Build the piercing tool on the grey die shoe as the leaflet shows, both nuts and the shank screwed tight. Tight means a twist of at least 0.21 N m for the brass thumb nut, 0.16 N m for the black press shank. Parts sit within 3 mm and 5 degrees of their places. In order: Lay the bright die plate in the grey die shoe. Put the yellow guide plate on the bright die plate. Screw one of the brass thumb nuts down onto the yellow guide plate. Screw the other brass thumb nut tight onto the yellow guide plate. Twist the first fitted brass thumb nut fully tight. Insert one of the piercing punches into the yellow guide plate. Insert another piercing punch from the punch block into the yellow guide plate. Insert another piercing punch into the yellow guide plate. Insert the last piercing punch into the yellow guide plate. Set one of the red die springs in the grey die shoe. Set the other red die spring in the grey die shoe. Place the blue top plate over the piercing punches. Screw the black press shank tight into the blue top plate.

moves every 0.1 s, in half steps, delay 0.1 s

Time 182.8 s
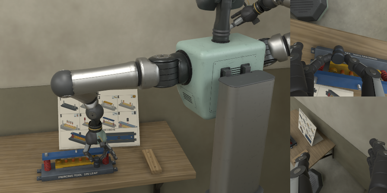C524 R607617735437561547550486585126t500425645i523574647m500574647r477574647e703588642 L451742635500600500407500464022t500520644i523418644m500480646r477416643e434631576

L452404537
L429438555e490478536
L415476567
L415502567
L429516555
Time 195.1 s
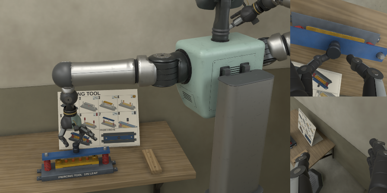C524 R607617736437562547550486585126t500425645i523574647m500574647r477574647e703587642 L422737652501600500407501464037t500526645i523397629m500472647r477398629e433629590

L552500494
L522500548
L486502569
L459500550
L453500505
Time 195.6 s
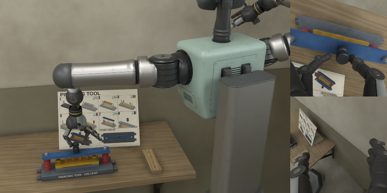C524 R607617734437561547550486585126t500425645i523574647m500574647r477574647e703587642 L426737656500600499407500464037t500530646i523397629m500476647r477398629e433630591

L477498451
L517494428
L546496450
L553500493e499496506
L525500548
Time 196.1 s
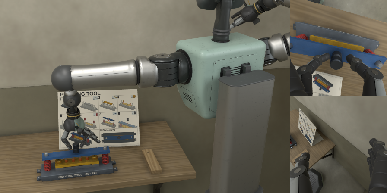C524 R608616734437561548550486585126t500425645i523574647m500574647r477574647e703588641 L428737648501600500407500464034t500526645i523397629m500474647r477398629e433629584

L485500570
L456500549
L453500505
L478498450
L518496426
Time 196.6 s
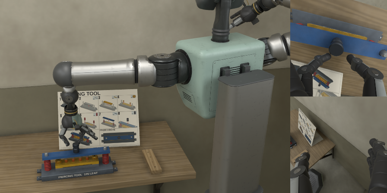C524 R607617736437562547550486585126t500425645i523574647m500574647r477574647e703587642 L421738656501600499407500464033t500527645i523397629m500476647r477398629e433629593

L548496449
L553500493
L523500549e497500553
L485502570e497498574
L457498551
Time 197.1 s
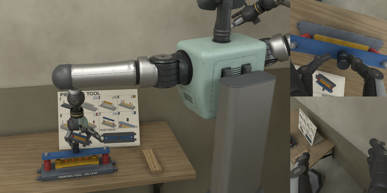C524 R608616734437561547550486585126t500425645i523574647m500574647r477574647e703587642 L429738652500600498407500463037t500530646i523397629m500475647r477398629e433629588

L453498505
L477498451
L516496427
L547496452
L553500493
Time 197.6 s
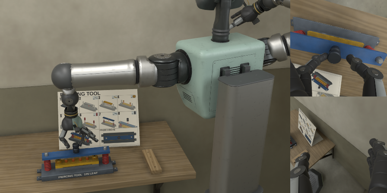C524 R608617735437561547550486585126t500425645i523574647m500574647r477574647e703588641 L425737648501600499407500464037t500526645i523397629m500472647r477398629e433629587

L523500549
L485502570
L459500550
L453500505e499492510
L478498450
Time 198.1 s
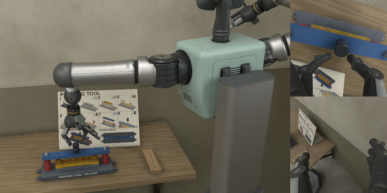C524 R607617735437562547550486585126t500425645i523574647m500574647r477574647e703588642 L423738657501600499407500464034t500527645i523397629m500476647r477398629e433630594

L516494427
L546498450
L553502493
L525500548
L485500570
